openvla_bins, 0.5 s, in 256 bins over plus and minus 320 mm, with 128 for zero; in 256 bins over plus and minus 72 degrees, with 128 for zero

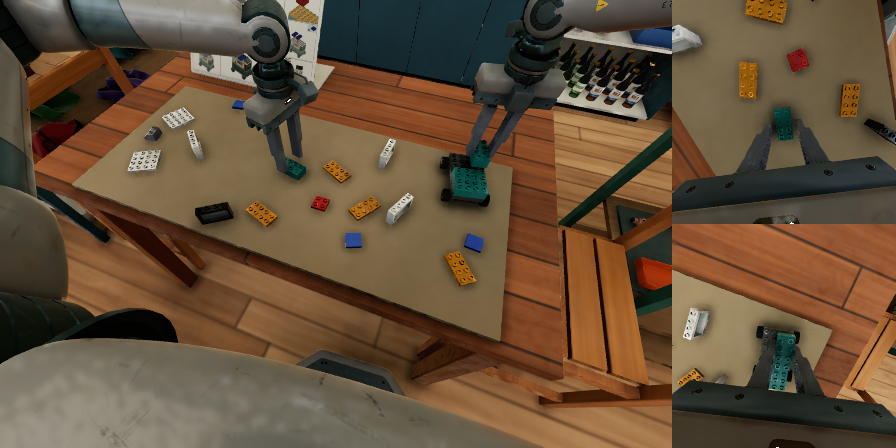R 306 -157 608, 0 54 84, 99 14 -9, 30. L -104 -147 646, 1 55 84, -56 70 -45, 43. Base. Camera 514, 0 -54 -84

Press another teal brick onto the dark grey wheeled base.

128 131 133 128 128 128 0 128 128 128 128 128 128 87 128 128 128
